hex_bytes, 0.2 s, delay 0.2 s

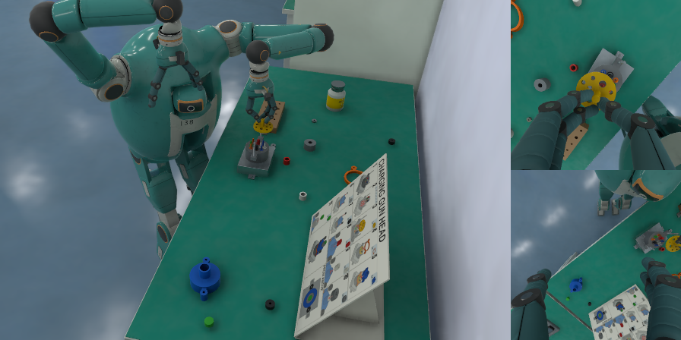R -196 671 1122, 0 100 -1, 74 0 67, 126, tips 0 -75 146, 12 74 147, -12 74 147. L 49 883 1330, 10 99 -3, -96 8 -28, 0, tips 0 10 145, 12 -11 147, -12 -3 144. Base. Camera 1067, 2 64 77, 100 -3 0

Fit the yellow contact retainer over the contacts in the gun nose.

8008008008008008000008008008008008008008008008007F48178B4800800800FF780080080080080F7F2800800800800800800
